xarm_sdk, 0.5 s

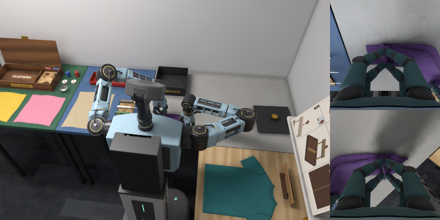R 329 -168 35, 0 0 -100, -83 -55 0, 0, tips 18 -10 131, 19 6 131, -19 7 132, -19 -8 132. L 422 8 36, 0 -1 -100, 1 -100 1, 0, tips 19 7 132, 19 -8 132, -19 -7 132, -19 8 132. Base. Camera -669 -230 1279, 66 13 -74, 15 -99 -3
right.set_servo_cartesian([328.6, -168.1, 35.1, -179.8, 0.1, -56.3])
right.set_gripper_position(0)
right.move_thumb(18.4, -9.6, 131.4)
right.move_index(18.6, 5.7, 131.4)
right.move_middle(-18.6, 7.3, 132.1)
right.move_ring(-18.6, -8.4, 132.2)
left.set_servo_cartesian([422.4, 8.3, 36.5, 179.6, 0.0, 0.7])
left.set_gripper_position(0)
left.move_thumb(18.7, 7.2, 131.6)
left.move_index(18.6, -8.3, 131.6)
left.move_middle(-18.6, -7.3, 131.9)
left.move_ring(-18.6, 8.1, 132.2)
base.move(0.0, 0.0, 0.0)

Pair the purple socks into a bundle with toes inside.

right.set_servo_cartesian([327.1, -164.2, 19.5, -179.8, 0.1, -56.3])
right.move_thumb(18.3, 21.8, 109.8)
right.move_index(18.6, -35.1, 95.7)
right.move_middle(-18.6, -35.5, 95.2)
right.move_ring(-18.6, 35.1, 94.5)
left.set_servo_cartesian([417.4, 6.9, 21.2, 179.7, 0.1, 0.7])
left.move_thumb(18.5, -24.3, 109.8)
left.move_index(18.6, 34.4, 95.8)
left.move_middle(-18.6, 35.4, 95.1)
left.move_ring(-18.6, -36.2, 94.5)
base.move(0.1, 0.0, 0.0)
